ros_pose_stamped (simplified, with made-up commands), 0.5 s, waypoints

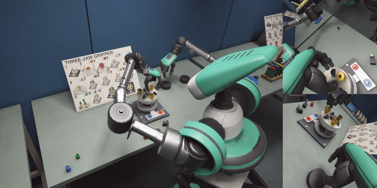R 519 -278 113, 0 0 -100, 18 98 0, 21, tips 15 22 124, 15 72 126, 6 44 74, -10 40 66, -21 39 59. L 458 -36 171, -1 1 -100, 44 90 1, 36, tips 15 -21 124, 24 -72 125, 6 -72 125, -10 -41 64, -21 -39 59. Base. Camera -61 700 840, 49 -61 -62, -77 -64 2
right_pose: {position: {x: 0.5189, y: -0.2784, z: 0.1133}, orientation: {x: -0.091, y: -0.996, z: -0.002, w: 0.000}}
right_gripper: {position: 0.0214}
right_thumb: {thumb_x: 0.0148, thumb_y: 0.0216, thumb_z: 0.1243}
right_index: {index_x: 0.0149, index_y: 0.0725, index_z: 0.1256}
right_middle: {middle_x: 0.0062, middle_y: 0.0436, middle_z: 0.0738}
right_ring: {ring_x: -0.0097, ring_y: 0.0401, ring_z: 0.0662}
right_little: {little_x: -0.0215, little_y: 0.0390, little_z: 0.0594}
left_pose: {position: {x: 0.4585, y: -0.0362, z: 0.1707}, orientation: {x: -0.226, y: -0.974, z: -0.006, w: 0.006}}
left_gripper: {position: 0.0355}
left_thumb: {thumb_x: 0.0148, thumb_y: -0.0214, thumb_z: 0.1239}
left_index: {index_x: 0.0240, index_y: -0.0718, index_z: 0.1254}
left_middle: {middle_x: 0.0064, middle_y: -0.0720, middle_z: 0.1254}
left_ring: {ring_x: -0.0103, ring_y: -0.0409, ring_z: 0.0645}
left_little: {little_x: -0.0214, little_y: -0.0387, little_z: 0.0585}
base: {forward: 0.0000, left: 0.0000, turn_left: 0.000}

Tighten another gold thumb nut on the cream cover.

right_pose: {position: {x: 0.5187, y: -0.2786, z: 0.1136}, orientation: {x: -0.091, y: -0.996, z: -0.002, w: 0.000}}
right_gripper: {position: 0.0217}
right_thumb: {thumb_x: 0.0144, thumb_y: 0.0211, thumb_z: 0.1246}
right_index: {index_x: 0.0144, index_y: 0.0714, index_z: 0.1256}
right_middle: {middle_x: 0.0061, middle_y: 0.0435, middle_z: 0.0739}
right_ring: {ring_x: -0.0098, ring_y: 0.0405, ring_z: 0.0656}
right_little: {little_x: -0.0209, little_y: 0.0388, little_z: 0.0592}
left_pose: {position: {x: 0.4677, y: -0.0477, z: 0.1744}, orientation: {x: 0.105, y: -0.994, z: -0.001, w: 0.005}}
left_thumb: {thumb_x: 0.0142, thumb_y: -0.0216, thumb_z: 0.1238}
left_index: {index_x: 0.0240, index_y: -0.0719, index_z: 0.1254}
left_middle: {middle_x: 0.0065, middle_y: -0.0715, middle_z: 0.1253}
left_ring: {ring_x: -0.0103, ring_y: -0.0400, ring_z: 0.0659}
left_little: {little_x: -0.0213, little_y: -0.0386, little_z: 0.0590}
base: {forward: 0.0001, left: 0.0001, turn_left: 0.000}
